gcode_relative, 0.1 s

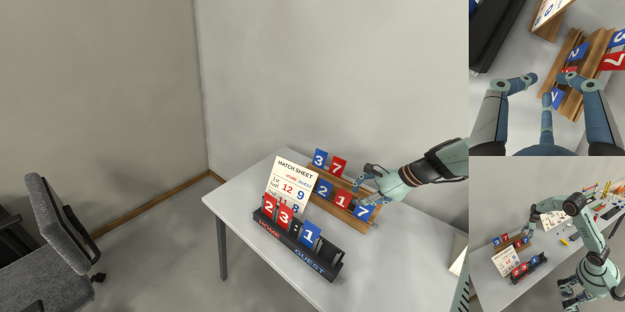R 425 -309 173, 42 26 -87, 52 -86 -1, 35, tips 0 -26 147, 22 13 147, -22 13 146. Base. Camera 67 190 667, 79 -18 -58, -23 -97 0

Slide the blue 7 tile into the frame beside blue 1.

G91 G1 X4.2 Y-17.2 Z-4.9 A0.0 B0.0 C0.0 S35.3
